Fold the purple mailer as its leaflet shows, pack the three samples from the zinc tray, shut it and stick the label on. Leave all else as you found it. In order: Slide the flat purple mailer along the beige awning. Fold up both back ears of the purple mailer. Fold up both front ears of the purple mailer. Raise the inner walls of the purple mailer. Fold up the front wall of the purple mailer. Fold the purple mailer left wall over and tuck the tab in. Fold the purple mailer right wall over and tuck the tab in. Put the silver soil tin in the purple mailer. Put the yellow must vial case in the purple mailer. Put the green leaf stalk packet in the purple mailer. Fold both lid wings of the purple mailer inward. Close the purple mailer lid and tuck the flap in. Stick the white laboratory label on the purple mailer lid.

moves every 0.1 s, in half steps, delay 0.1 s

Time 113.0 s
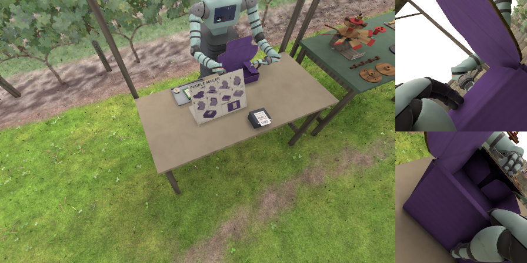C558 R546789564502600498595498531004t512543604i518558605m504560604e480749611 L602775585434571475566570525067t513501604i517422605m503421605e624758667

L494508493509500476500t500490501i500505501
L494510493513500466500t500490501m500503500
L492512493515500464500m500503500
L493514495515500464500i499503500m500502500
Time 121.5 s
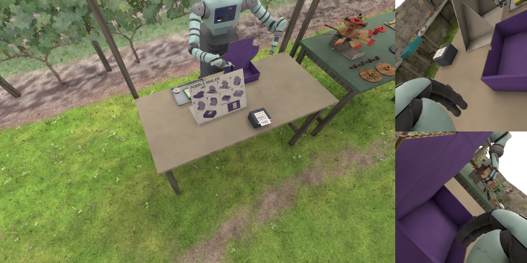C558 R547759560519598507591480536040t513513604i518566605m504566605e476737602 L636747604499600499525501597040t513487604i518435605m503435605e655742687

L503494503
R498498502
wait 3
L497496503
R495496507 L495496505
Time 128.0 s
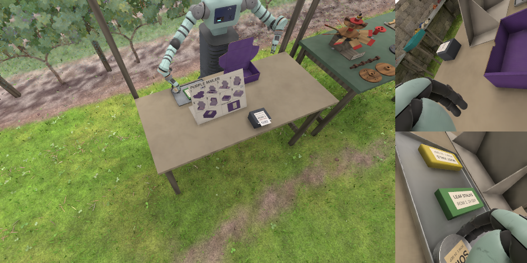C558 R439790540500600500580500440060t513497604i518570605m504570605e436738621 L637746605500600500521500598040t513487604i518435605m503435605e656740688

Rt500510501i500495500
Rt500514501i500492500m500498499
Rt499512501
Rm500496499
Ri499493499
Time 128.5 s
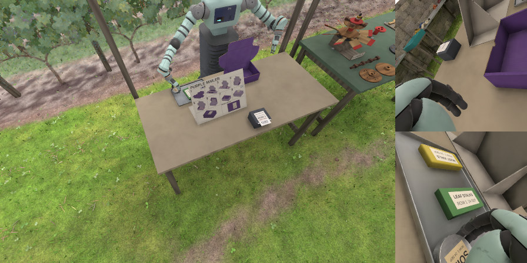C558 R439790540500600500580500440057t514500605i518569605m503571605e436738621 L637746605500600500521500598040t513487604i518435605m503435605e656740688

Rt499511500
hold
hold
Ri500493500
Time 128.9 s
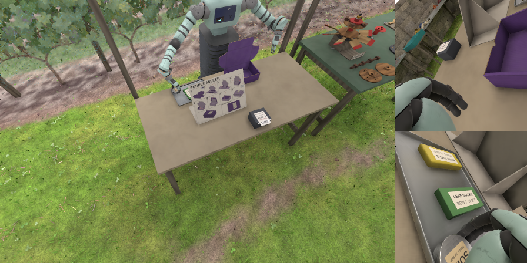C558 R439790540500600500580500440057t514500605i517568605m503570605e436738621 L637746605500600500521500598040t513487604i518435605m503435605e656740688

Rt498511501
hold
hold
Rt498511500
hold
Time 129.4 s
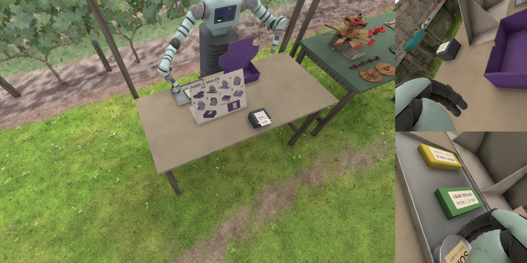C558 R439790540500600500580500440057t513500605i517568606m503570605e436738621 L637746605500600500521500598040t513487604i518435605m503435605e656740688

hold
hold
hold
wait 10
Rt498511500
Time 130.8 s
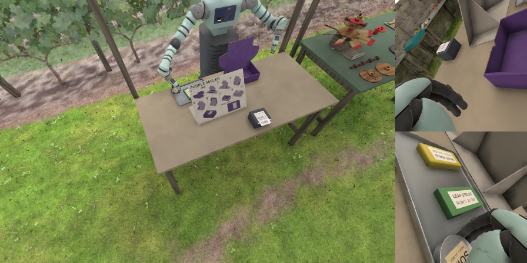C558 R439790540500600500580500440056t513500605i517568606m503570605e436738621 L637746605500600500521500598040t513487604i518435605m503435605e656740688

Ri501493499
hold
hold
Rt498511501
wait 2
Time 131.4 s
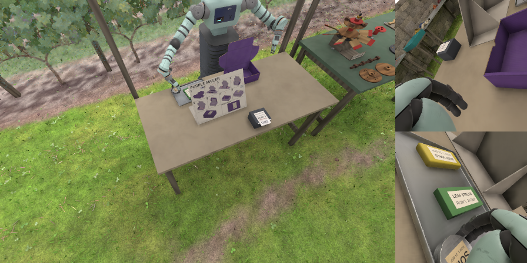C558 R439790540500600500580500440056t512500604i518568605m503570605e436738622 L637746605500600500521500598040t513487604i518435605m503435605e656740688

Rt499512500i499494499m501495500
Rt500510500i499496500m501494500
hold
hold
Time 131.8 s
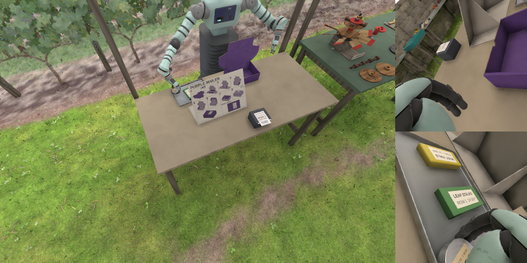C558 R439790540500600500580500440051t512503605i518564605m504570605e436738621 L637746605500600500521500598040t513487604i518435605m503435605e656740688

Rt501509500m500494499
Rt501510500i500496499m500492499
Rt501510500i500496500
Rt501510500i500496500m500491499
